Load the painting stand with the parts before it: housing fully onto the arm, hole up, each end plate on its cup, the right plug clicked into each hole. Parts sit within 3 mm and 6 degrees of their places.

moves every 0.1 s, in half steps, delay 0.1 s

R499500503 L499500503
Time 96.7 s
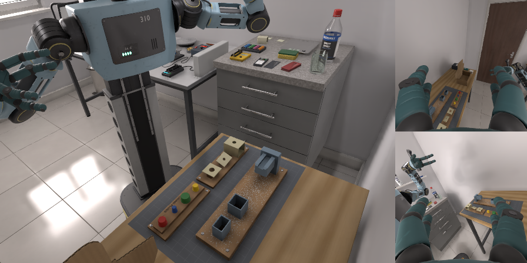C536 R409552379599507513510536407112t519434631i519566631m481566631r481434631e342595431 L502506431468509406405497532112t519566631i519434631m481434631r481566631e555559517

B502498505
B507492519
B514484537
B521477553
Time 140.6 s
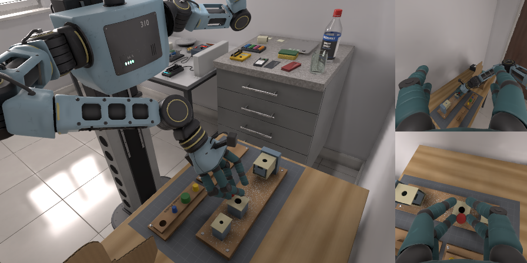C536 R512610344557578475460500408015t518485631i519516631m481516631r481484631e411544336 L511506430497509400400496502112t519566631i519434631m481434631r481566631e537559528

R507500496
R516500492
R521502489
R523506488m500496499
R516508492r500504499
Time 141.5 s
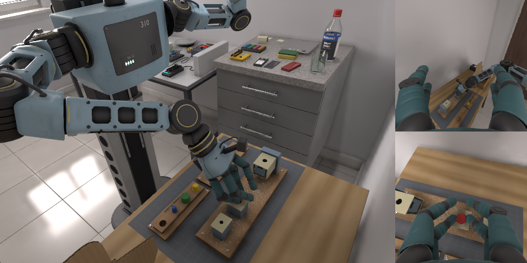C536 R516612342557578475460500408015t518485631i519516631m481516631r481484631e415545336 L511506430497509400400496502112t519566631i519434631m481434631r481566631e537559528

R498504501r500505499
Rm500495499
hold
hold
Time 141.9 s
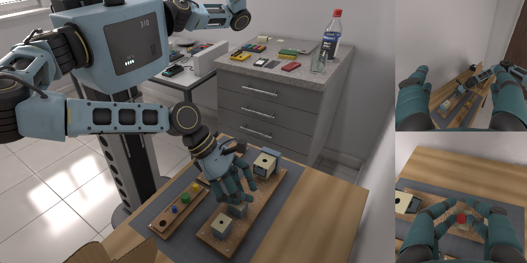C536 R516613342557578475460500408015t518485631i519516631m481516631r481484631e415546336 L511506430497509400400496502112t519566631i519434631m481434631r481566631e537559528

R497500499
Rt500493500i500507500m500503499r500496499
R497502499m500504499r500495499
Rm500505499r500494499
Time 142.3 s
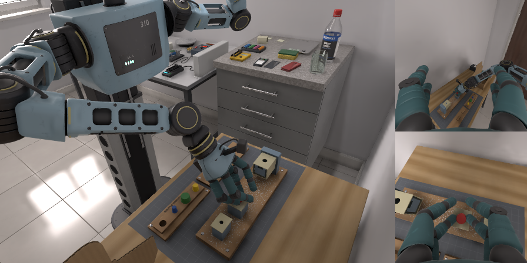C536 R516613342557578475460500408017t518484631i519517631m481516631r481484631e415546336 L511506430497509400400496502112t519566631i519434631m481434631r481566631e537559528

Rm500505500
Rr500497501
Rm500502501
hold
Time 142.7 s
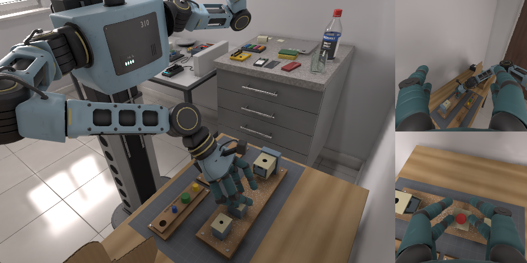C536 R516613342557578475460500408028t518478631i519522631m481522630r481478631e415546336 L511506430497509400400496502112t519566631i519434631m481434631r481566631e537559528

R500500500
R500490500
R498474501
R497458502
R497452502
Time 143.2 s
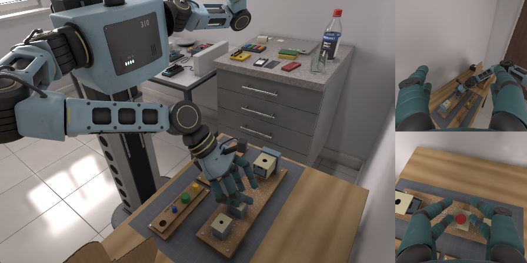C536 R516612342557578475460500408029t518478631i519522631m481522631r481477631e415545336 L511506430497509400400496502112t519566631i519434631m481434631r481566631e537559528

R497460502
R498474501
hold
hold
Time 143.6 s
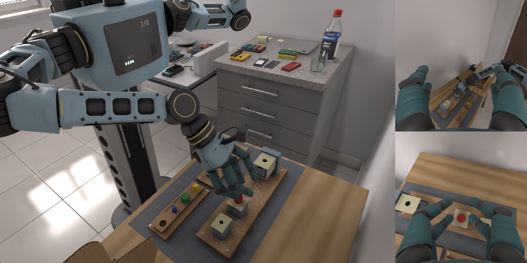C536 R516606342557578475460500408029t518478631i519522631m481522631r481477631e413543336 L511506430497509400400496502112t519566631i519434631m481434631r481566631e537559528

hold
hold
R475506502t500503499i500496499m500497499r500504499
R448512505500498500500t500505498i500492498m500493498r500507498e456502495
R413524506500496500500t500502499i500497499m500497499r500503499e423506495
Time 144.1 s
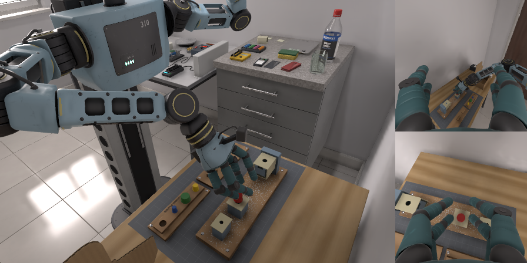C536 R515606342557578475460500408026t518479631i519521631m481521631r481479631e413543336 L512506430497509400400496502112t519566631i519434631m481434631r481566631e537559528

R390530507500492500500t500504500i500494499m500494499r500505499e399510498
R374536507500492500500t500499500i500499500m500500501r500501500
R369536508501492502500t500502500i500495499m500496499r500505499
R375536509501492502500t500499501i500503501m500502501r500498501
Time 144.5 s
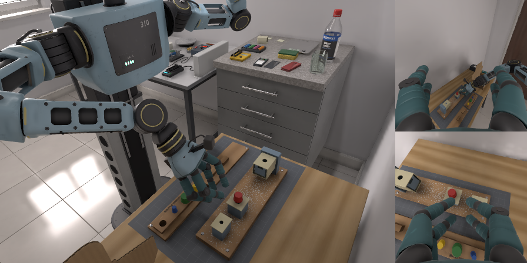C536 R498611343558578477463500407018t518482630i519516630m481517630r481483630e398544336 L511506430497509400400496502112t519566631i519434631m481434631r481566631e537559528

R388534508501492502500t500499501m500502501
R412526507
R433520507
R460510504500498500500
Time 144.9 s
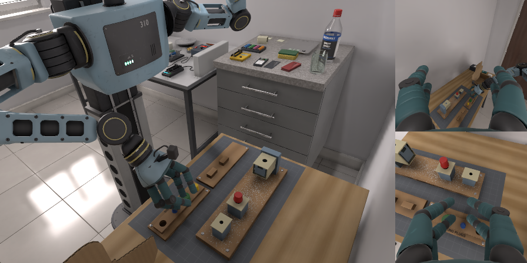C536 R481616344559578480467500406021t518481631i519518631m481518631r481482631e379548340 L511506430497509400400496503112t519566631i519434631m481434631r481566631e537559528

hold
hold
hold
hold
R499506503500494500500
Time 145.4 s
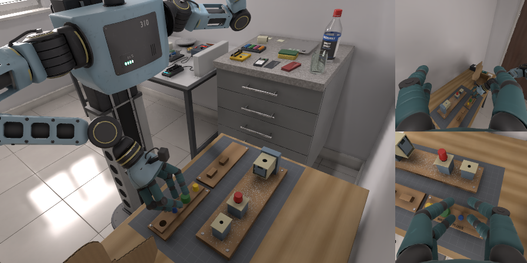C536 R477617344559578480467500405021t518481631i519519631m481519631r481481631e374549342 L511506430497509400400496502112t519566631i519434631m481434631r481566631e537559528

R499512503500490500500
R502520503500486500500
R502524503500486500500
R502526503
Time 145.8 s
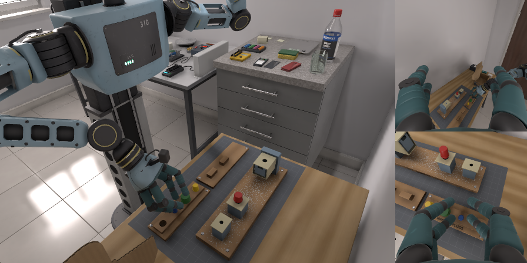C536 R477619344559579482471500404022t518481631i519519631m481519631r481481631e374549342 L511506430497509400400496502112t519566631i519434631m481434631r481566631e537559528

R499528503500494500500
hold
R497512502
hold
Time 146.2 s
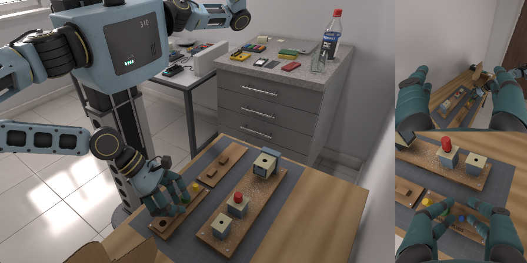C536 R478623344560579485476500403022t518481631i519519631m481519631r481481631e375550341 L511506430497509400400496502112t519566631i519434631m481434631r481566631e537559528

hold
hold
Rt500505500i500496500m500495500r500504500
hold
Rt500505500i500496500m500495500r500504500
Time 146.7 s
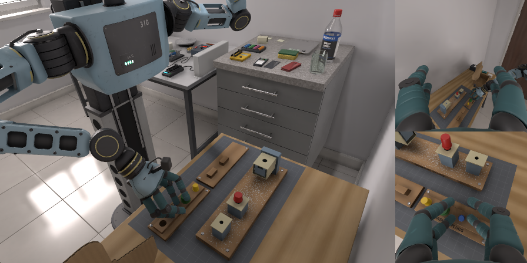C536 R478624344560579485476500403020t518482631i519518631m481518631r481482631e375550341 L511506430497509400400496502112t519566631i519434631m481434631r481566631e537559528

Rt500505500i500496500m500495500r500504500
Rt500505500i500496500m500495500r500504500
Rt500505500i500496500m500495500r500504500
Rt500505500i500496500m500500499r500499500
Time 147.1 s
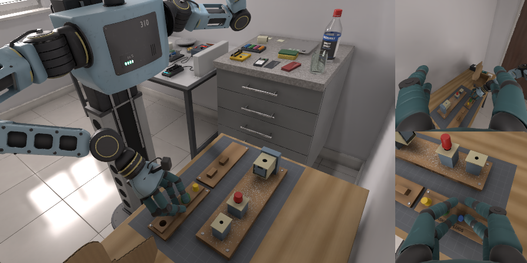C536 R478624344560579485476500403009t518488631i519513631m481512631r481486631e375550341 L511506430497509400400496502112t519566631i519434631m481434631r481566631e537559528

Rt500505500i500496500m500500499r500499500
Rt500505500i500496500
Rt500503500i500496500
R501494502i500495500
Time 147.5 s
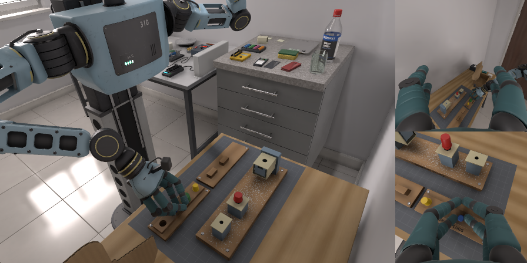C536 R478624344560579485476500403000t518494631i519509631m481512631r481486631e375550341 L511506430497509400400496502112t519566631i519434631m481434631r481566631e537559528

R507474496t500502499i500498499m500499499r500502499
R519454488i500499499m500499500
R549444469i500499499m500498500r500503499
R580448451i500498499e571474473
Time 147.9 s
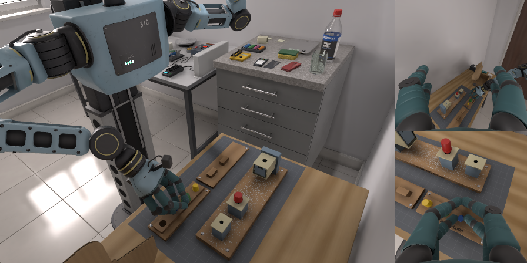C536 R479621344560579485476500403000t518495631i519509631m481512631r481486631e375550341 L511506430497509400400496502112t519566631i519434631m481434631r481566631e537559528

R599456439r500502500e593470471
R600462438e593470474
R582468447e579480482
R561474461e560484490
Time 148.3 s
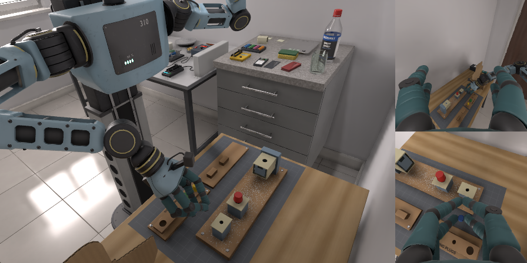C536 R492614335560579486476501403000t518495631i519509631m481512631r481487631e387545337 L511506430497509400400496502112t519566631i519434631m481434631r481566631e537559528

R535484477
hold
hold
hold
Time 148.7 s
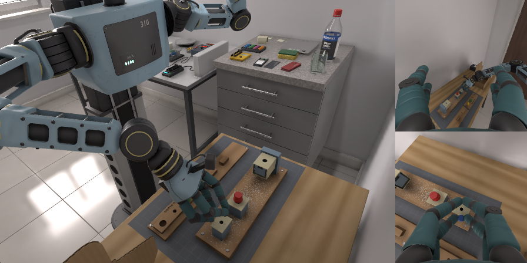C536 R501610330560579486476501403000t518495631i519509631m481512631r481487631e395543336 L511506430497509400400496502112t519566631i519434631m481434631r481566631e537559528

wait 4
R497500502
hold
hold
hold
R507498500
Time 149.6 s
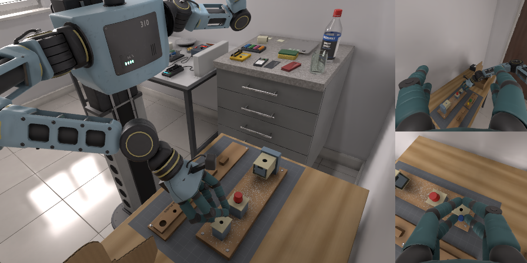C536 R501611330560579485476500403000t518495631i519509631m481512631r481487631e395543336 L511506430497509400400496502112t519566631i519434631m481434631r481566631e537559528

R515500497
R523502495497500499500
R526504495
R518508495
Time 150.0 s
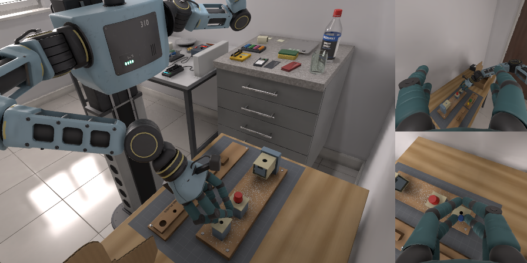C536 R503611329560579485476500403000t518495631i519509631m481512631r481487631e397543336 L511506430497509400400496502112t519566631i519434631m481434631r481566631e537559528

R511508498
R502510499
R498508501
hold
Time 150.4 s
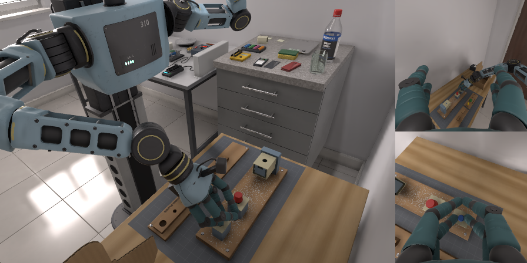C536 R505612329560578484476499403000t518495631i519509631m481512631r481487631e399544335 L511506430497509400400496502112t519566631i519434631m481434631r481566631e537559528

hold
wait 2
R498496501
R498492501
R498486501
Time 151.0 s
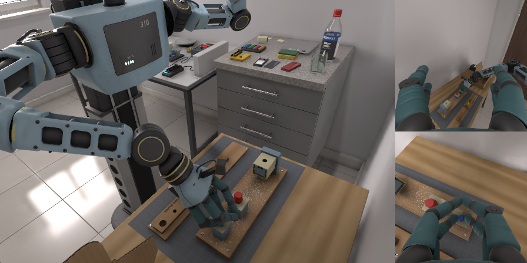C536 R505613329560578484476499403000t518495631i519509631m481512631r481487631e400544335 L511506430497509400400496502112t519566631i519434631m481434631r481566631e537559528

R498484501
R498486501
hold
hold
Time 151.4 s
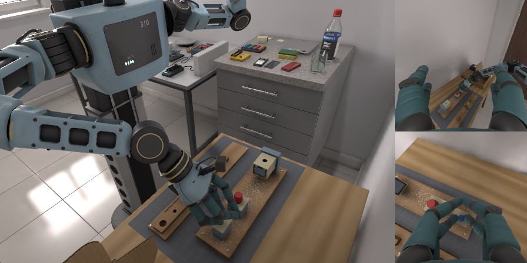C536 R505611329560578484476499403000t518495631i519509631m481512631r481487631e399544336 L511506430497509400400496502112t519566631i519434631m481434631r481566631e537559528

hold
hold
R499502503494500499500
R500506504491500497500
R500508504491500497500
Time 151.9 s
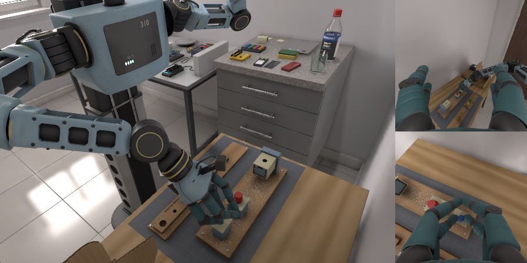C536 R505611329560578484476499403000t518495631i519509631m481512631r481487631e399543336 L511506430497509400400496502112t519566631i519434631m481434631r481566631e537559528

R499510503
R499510503
R498510501499500498500
hold
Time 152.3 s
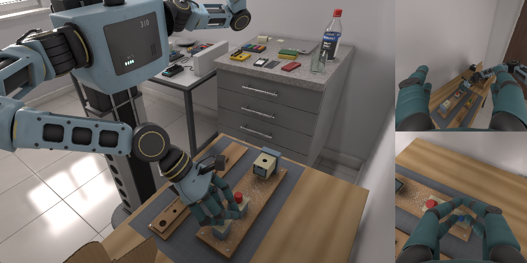C536 R505612329561577481476495403000t518495631i519509631m481512631r481487631e399544335 L511506430497509400400496502112t519566631i519434631m481434631r481566631e537559528

hold
hold
hold
hold
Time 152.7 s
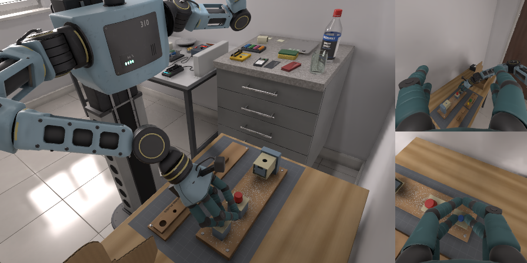C536 R505613329562576481476495403000t518495631i519509631m481512631r481487631e399545335 L511506430497509400400496502112t519566631i519434631m481434631r481566631e537559528

Rt500500499i500499499m500499499r500501499
R499500503t500494500i500503500m500502500r500498500
R499502503t500488500i500508500m500506500r500495500
Rt500487500i500510500m500507500r500495500
R498500501r500496500
